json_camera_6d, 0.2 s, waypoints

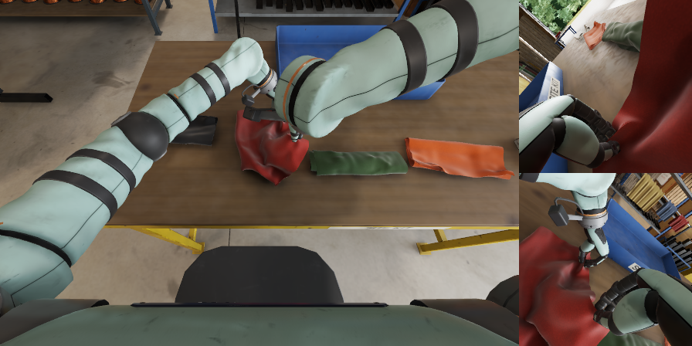R 77 -76 430, -5 52 85, 35 -79 50, 0, tips 13 39 103, 17 50 105, 4 51 104. L 68 -168 605, 1 48 88, -100 2 0, 0, tips 13 -33 103, 18 -45 105, 4 -46 104. Base. Head 0 55. Camera 475, 0 -45 -89
{"right": {"position": [0.077, -0.076, 0.430], "rotation": [-0.936, -0.321, 0.144, 0.348, -0.791, 0.504], "gripper": 0.000, "thumb": [0.013, 0.039, 0.103], "index": [0.017, 0.050, 0.105], "middle": [0.004, 0.051, 0.104]}, "left": {"position": [0.068, -0.168, 0.605], "rotation": [0.020, 0.879, -0.477, -1.000, 0.021, -0.002], "gripper": 0.000, "thumb": [0.013, -0.033, 0.103], "index": [0.018, -0.045, 0.105], "middle": [0.004, -0.046, 0.104]}, "base": [0.000, 0.000, 0.000], "head": [0.000, 0.959]}

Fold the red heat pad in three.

{"right": {"position": [0.076, -0.076, 0.430], "rotation": [-0.936, -0.322, 0.145, 0.350, -0.791, 0.503], "gripper": 0.000, "thumb": [0.014, 0.046, 0.100], "index": [0.018, 0.046, 0.103], "middle": [0.004, 0.049, 0.103]}, "left": {"position": [0.067, -0.170, 0.603], "rotation": [0.020, 0.878, -0.478, -1.000, 0.020, -0.005], "gripper": 0.000, "thumb": [0.014, -0.040, 0.101], "index": [0.017, -0.040, 0.103], "middle": [0.004, -0.046, 0.104]}, "base": [0.000, 0.000, 0.000], "head": [0.000, 0.959]}
